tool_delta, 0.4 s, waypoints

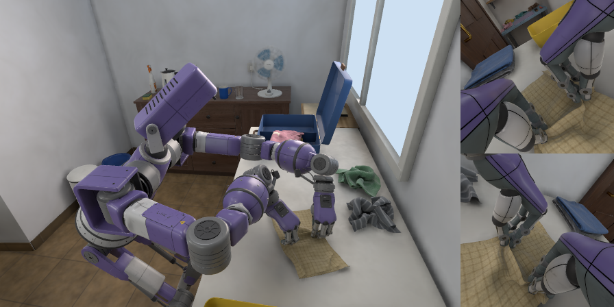R 138 663 613, 6 100 7, 65 2 -76, 0, tips 15 44 125, 22 56 127, 4 57 125, -12 48 121. L 227 665 623, -9 100 2, 8 -1 100, 0, tips 16 -39 124, 22 -52 126, 5 -51 124, -12 -47 122. Base. Camera 690, -4 49 87, 100 7 0

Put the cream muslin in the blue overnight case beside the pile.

R500499475501499500500t505540478i497473488m501490495r500499500 L500501474500500500501t504465481i496525488m500508496 B500500500
